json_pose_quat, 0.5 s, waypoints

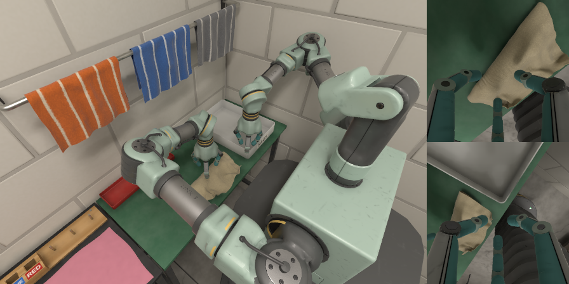R 357 -214 944, 0 0 -100, -100 0 0, 39, tips 0 -28 146, 23 14 147, -24 14 146. L 445 -60 883, 0 0 -100, -37 -93 0, 63, tips 0 40 147, 34 -20 146, -34 -20 147. Base. Camera 49 362 1625, 45 -53 -72, -78 -62 -3
{"right": {"position": [0.357, -0.214, 0.944], "rotation": [0.001, 0.707, -0.707, -0.001], "gripper": 0.039, "thumb": [0.000, -0.028, 0.146], "index": [0.023, 0.014, 0.147], "middle": [-0.024, 0.014, 0.146]}, "left": {"position": [0.445, -0.060, 0.883], "rotation": [0.000, 0.983, -0.186, -0.002], "gripper": 0.063, "thumb": [0.000, 0.040, 0.147], "index": [0.034, -0.020, 0.146], "middle": [-0.034, -0.020, 0.147]}, "base": [0.000, 0.000, 0.000]}

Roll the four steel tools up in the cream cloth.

{"right": {"gripper": 0.040, "index": [0.024, 0.014, 0.147]}, "left": {"position": [0.451, -0.060, 0.882], "rotation": [0.004, 0.934, -0.357, -0.004], "gripper": 0.064, "middle": [-0.035, -0.020, 0.147]}}
